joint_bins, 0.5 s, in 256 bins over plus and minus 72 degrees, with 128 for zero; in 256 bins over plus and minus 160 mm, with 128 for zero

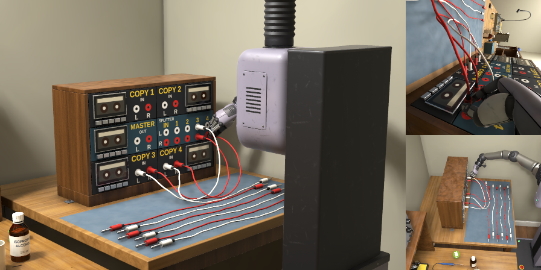R joints 95 50 44 40 7 -62 -157, 617 -370 951, 68 6 -73, -8 100 0, 0, tips 18 38 102, 13 56 105, 5 38 52, -9 37 47. Torso joints 820. Base. Camera -802 1023 1334, 71 -68 -19, -69 -73 0

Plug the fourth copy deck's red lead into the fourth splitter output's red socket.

133 133 126 138 126 132 127 0 127 98 151 119 167 156 128 128 128 128 128 128 128 128 128 128
